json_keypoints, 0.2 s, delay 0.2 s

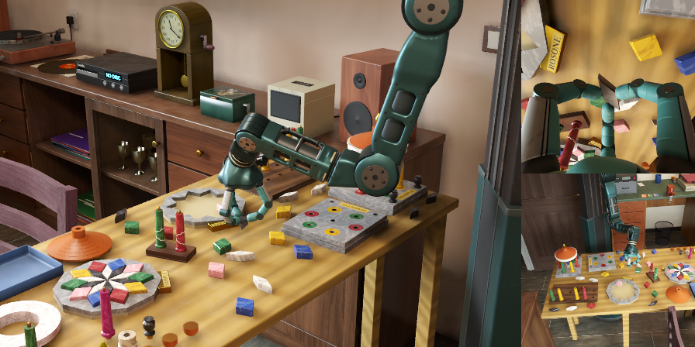R 443 -135 899, -1 0 -100, -49 87 1, 22, tips 0 -19 136, 17 10 136, -17 10 137. Base. Camera 326 1380 1615, 4 -93 -37, -100 -5 0
{"arm": {"points": [443.6, -135.7, 1018.6, 452.9, -153.8, 898.4, 432.4, -117.1, 898.7], "thumb": [0.0, -18.9, 136.0], "index": [17.2, 9.9, 136.3], "middle": [-16.5, 9.6, 136.7]}, "base": [0.0, 0.0, 0.000]}

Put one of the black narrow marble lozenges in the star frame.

{"arm": {"points": [505.6, -220.9, 1017.5, 514.2, -232.2, 897.6, 496.2, -211.3, 897.5], "thumb": [0.0, -17.8, 135.0], "index": [13.2, 6.9, 134.1], "middle": [-12.2, 6.9, 133.9]}}
